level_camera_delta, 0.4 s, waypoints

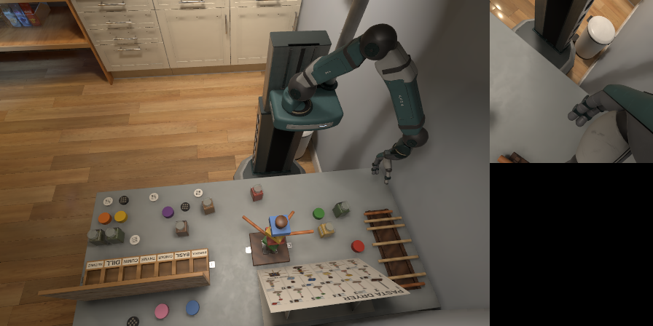R 596 950 511, 2 81 -59, -5 59 80, 73, tips 16 4 125, 21 92 126, 4 93 125. Base. Camera 1115, 3 86 51, 100 -3 0

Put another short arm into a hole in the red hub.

R519575458498493498469t499517500i500485500m500480500 B500500500
